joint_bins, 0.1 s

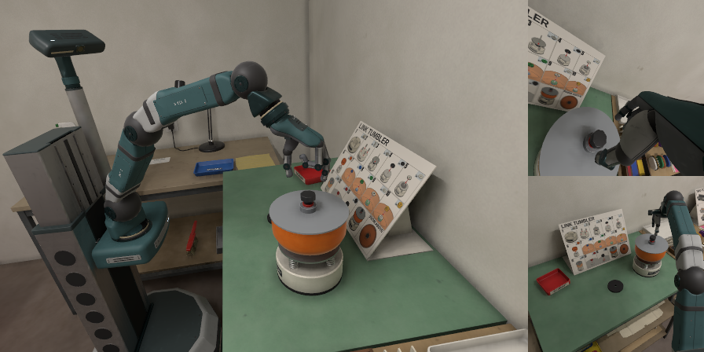R joints 29 29 48 66 0, 635 -295 286, 0 0 -100, 88 -48 0, 43, tips 15 7 125, 15 86 125, 6 44 74. Torso joints 413. Camera 519 -873 575, 3 90 -44, 99 -7 -8

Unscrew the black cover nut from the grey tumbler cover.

128 129 127 129 128 114 128 128 128 128 128 128 128 128 128 128
